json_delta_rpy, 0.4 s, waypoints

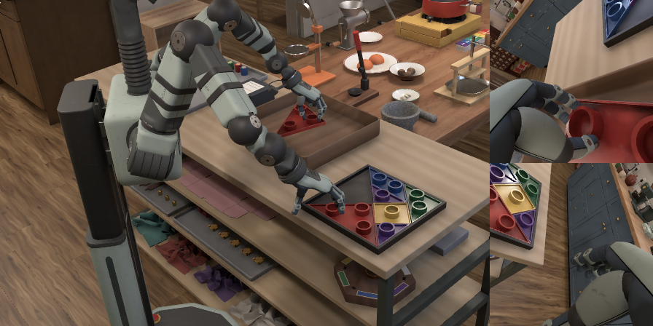R 433 -359 204, 0 0 -100, 100 0 0, 81, tips 13 -10 103, 18 89 104, 3 90 105, -11 90 102. L 532 229 119, 2 0 -100, -94 34 -2, 30, tips 16 -22 105, 22 -66 106, 2 -63 105, -8 -34 56. Base. Camera 225 -1462 1039, 4 85 -53, 99 -10 -9

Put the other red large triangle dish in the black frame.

{"right": {"position": {"x": -0.6, "y": 0.5, "z": 0.0}}, "left": {"position": {"x": 42.1, "y": -141.7, "z": -3.5}, "rotation": {"roll": -0.2, "pitch": -0.2, "yaw": -13.7}, "grip": 0.19, "thumb": {"thumb_x": 1.9, "thumb_y": -27.6, "thumb_z": -10.4}, "index": {"index_x": -1.9, "index_y": 14.4, "index_z": -2.7}, "middle": {"middle_x": 1.1, "middle_y": 12.0, "middle_z": -3.9}, "ring": {"ring_x": 0.0, "ring_y": 0.0, "ring_z": 0.1}}, "base": {"forward": 0.1, "left": -0.2, "turn_left": 0.0}}
